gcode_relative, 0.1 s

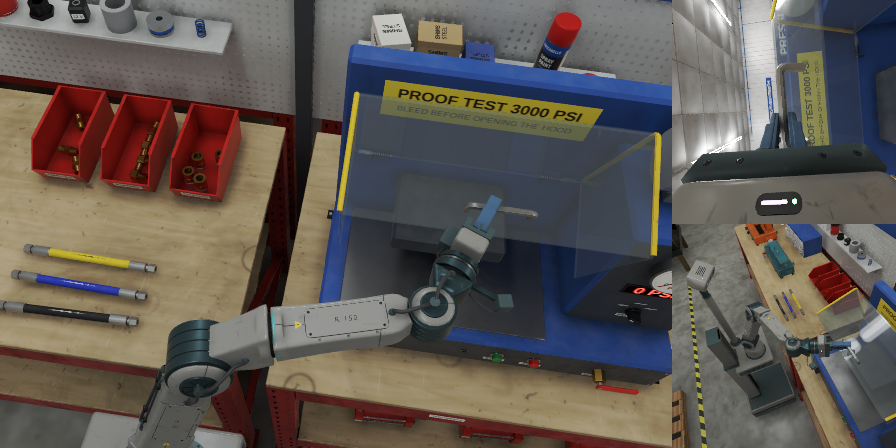R 473 -530 628, 91 -40 4, 4 0 -100, 12. Camera -91 -307 1418, 53 3 -85, 14 -99 5

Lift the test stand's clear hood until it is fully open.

G91 G1 X16.8 Y0.7 Z15.5 A-0.2 B-0.4 C-0.1 S0.0
